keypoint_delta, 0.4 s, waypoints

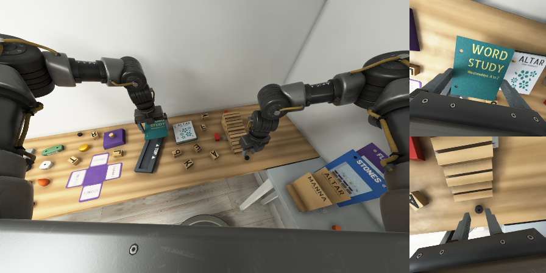R 202 546 322, 1 100 0, 95 0 30, 34. L -243 516 439, -1 100 0, 97 1 24, 107. Base. Camera 1401, 0 80 60, 100 0 0

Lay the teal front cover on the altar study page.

R500500500 L527515507495499509509501496 B500500500
